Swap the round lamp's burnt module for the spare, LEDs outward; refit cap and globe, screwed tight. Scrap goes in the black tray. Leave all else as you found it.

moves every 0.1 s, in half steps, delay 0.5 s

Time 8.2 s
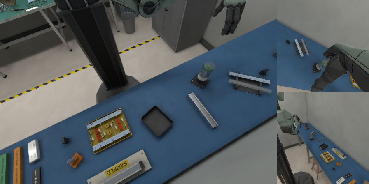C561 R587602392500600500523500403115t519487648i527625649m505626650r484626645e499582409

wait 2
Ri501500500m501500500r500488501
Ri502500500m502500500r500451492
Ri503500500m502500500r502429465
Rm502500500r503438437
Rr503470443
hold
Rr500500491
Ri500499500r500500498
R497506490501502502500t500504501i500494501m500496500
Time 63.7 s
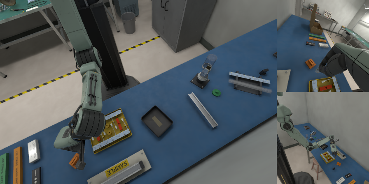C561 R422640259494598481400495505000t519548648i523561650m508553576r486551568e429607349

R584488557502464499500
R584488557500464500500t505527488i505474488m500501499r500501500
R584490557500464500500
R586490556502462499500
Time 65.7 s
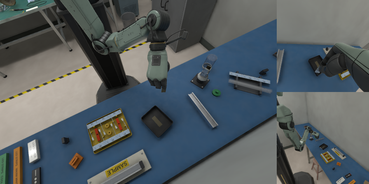C561 R516627324517598489477493403000t519548648i522562650m508554576r486552568e438616387

R587488555500464497500
R586490556502464499500
R586494556503462497500
R587498555503464497500
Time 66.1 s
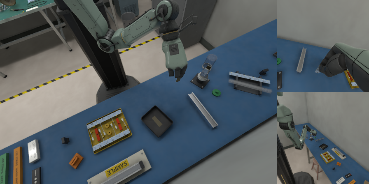C561 R535625337519598495505494400000t519548648i522562650m508554576r486552568e445614388

R583504550500466497500
R562516531500474497500
R543530511502486499500
R525534495502494499500
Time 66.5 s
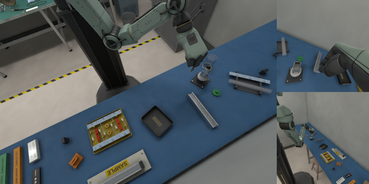C561 R554622349520598501533494406000t519548648i522562650m508554576r486552568e454611390

R515528490
R506518492
hold
Rt506527488
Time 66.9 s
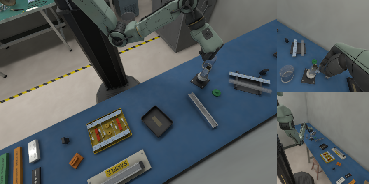C561 R570625359520598505553494415000t519548648i522562650m508554576r486552568e461608390

hold
R499500498
R499504498499500498500
R499508498
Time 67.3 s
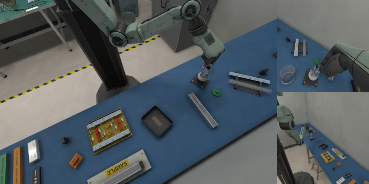C561 R573630358520598506554494416000t519548648i522562650m508554576r486552568e462607390

R500508500
R500508500
R502506499
R505506496
R503506497
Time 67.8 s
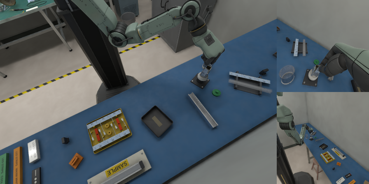C561 R573630357520598506554494416000t520548648i522562650m508554576r486552568e461608390

R500508500
R498512501
R497514500
R497514500
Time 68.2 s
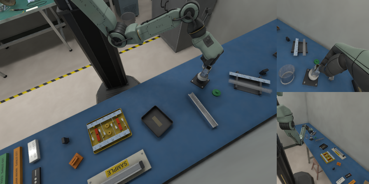C561 R573632357521598506554493416000t520548648i522562650m508554576r486552568e461608390

hold
hold
R498518501t507534483i507467482
R498522501t507536482i507465481
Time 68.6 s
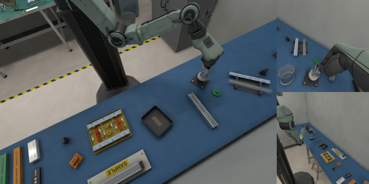C561 R573633357521598505554493416000t520548648i522562650m508554576r486552568e461608390

Rt508536481
Ri508464480
hold
R498518501
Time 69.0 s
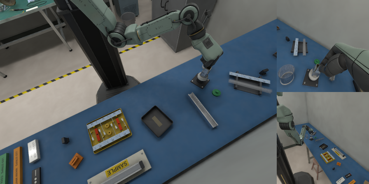C561 R573634357522598505554493416000t520549648i522562650m508554576r486552568e460608390

R498520501
R497526500
R497532500
R498538501
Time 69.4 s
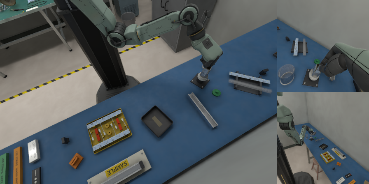C561 R573634357522597505554492416000t520550648i522562650m508554576r486552568e460608390

R497542503t505534483i508462479
hold
hold
hold
R494540502
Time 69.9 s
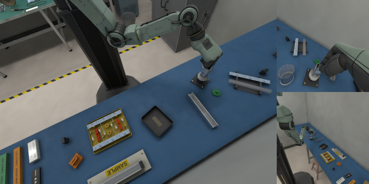C561 R574635357522597505554492416000t520550647i522562650m508554576r486552568e460609390

R493548504
R493554504
R495554504
R497554503
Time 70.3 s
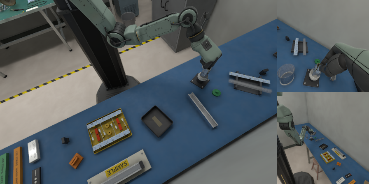C561 R574636357523597505554492416000t519550647i522563650m508554576r486552568e460609390

R496550501
R496542501
hold
hold
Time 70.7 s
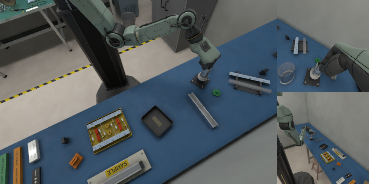C561 R573639357523597505554492416000t519550647i522563650m508554576r486552568e458609390

R496538501
R496542501
hold
hold
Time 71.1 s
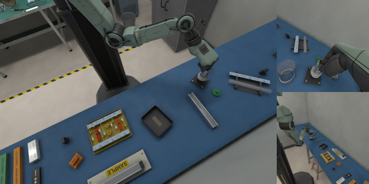C561 R573643357523597505554491416000t519550647i522562650m508554576r486552568e458610390

R497524500
R499508498t504526488i506471486
R499504498t501509497i502489496
Rt500500499i500501500
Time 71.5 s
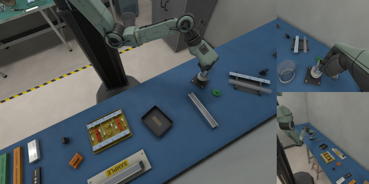C561 R573643358523597505554491416000t519550647i522562650m508554576r486552568e457610390

R497504500t500500499
Ri500501500
Rt501500500
Rt500498500i500502499
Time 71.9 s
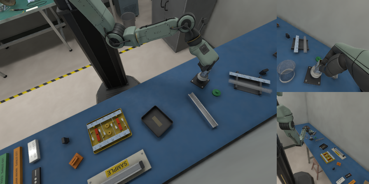C561 R573643357522597505554492416000t519550648i522562650m508554576r486552568e458610390

Rt500497500i499504499
R500500500t500497500
R500488500t500499500i499503500
R500472500t500497501i499507500m500500502r500499503
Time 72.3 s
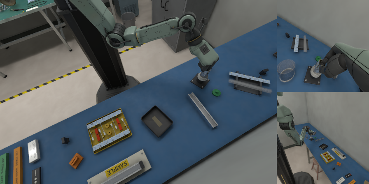C561 R573643357521598505554493416000t519548647i522565651m508554576r486552568e458610390

R500460500t500493501i499509500m500496505r500499506
R500454500t500489501i499510500m500499506r500499506
R500448500t500489501i499508501m500499509r500499506
R500446500m500501507r500498505
